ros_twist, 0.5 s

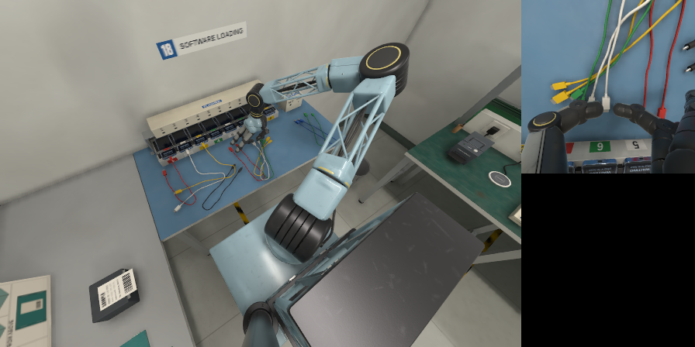R 599 -219 843, 1 8 -100, 7 99 8, 14, tips 0 -20 158, 30 124 157, 0 18 160, -30 124 158. Base. Camera -3 163 1630, 44 -31 -85, -57 -82 0

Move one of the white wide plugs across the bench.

twist: {linear: {x: -0.015, y: 0.001, z: -0.066}, angular: {x: -0.01, y: 0.01, z: 0.04}}
gripper: {position: 0.015}
thumb: {thumb_x: 0.000, thumb_y: 0.000, thumb_z: 0.000}
index: {index_x: 0.000, index_y: 0.000, index_z: 0.000}
middle: {middle_x: 0.000, middle_y: 0.000, middle_z: 0.000}
ring: {ring_x: 0.000, ring_y: 0.000, ring_z: 0.000}
cmd_vel: {linear: {x: 0.000, y: 0.000}, angular: {z: 0.000}}
